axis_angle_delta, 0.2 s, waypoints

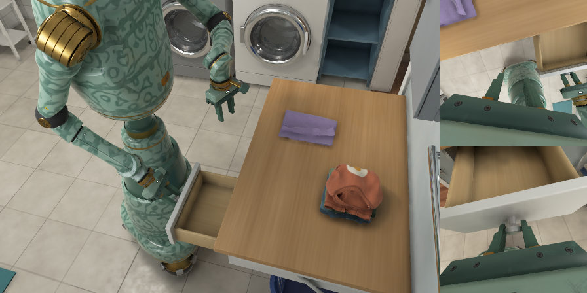R 215 -222 717, 70 -1 -71, 0 -100 0, 31. L 339 14 942, 7 -1 -100, -47 -88 -2, 41. Base. Camera 636 -879 1790, -24 64 -73, 96 28 -6

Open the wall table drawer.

right position: -1.4 0.0 0.2; rotation: 0.47 -0.65 0.60 0.6; gripper: 2.1
left position: 0.0 0.0 0.0
base: 0.0 0.0 0.0
